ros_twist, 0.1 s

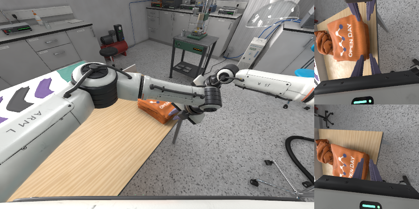R 578 -177 96, 31 36 -88, -57 -68 -47, 22. L 466 -85 96, 39 28 -88, -51 -73 -46, 22. Base. Head 0 49. Camera 148 0 548, 66 0 -75, 0 -100 0

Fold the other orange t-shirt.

right_twist: {linear: {x: -0.004, y: -0.002, z: 0.087}, angular: {x: -0.09, y: 0.01, z: 0.01}}
right_gripper: {position: 0.022}
left_twist: {linear: {x: 0.000, y: 0.004, z: 0.083}, angular: {x: -0.12, y: 0.07, z: -0.05}}
left_gripper: {position: 0.022}
cmd_vel: {linear: {x: 0.000, y: 0.000}, angular: {z: 0.00}}
head: {pan: 0.00, tilt: 0.00}
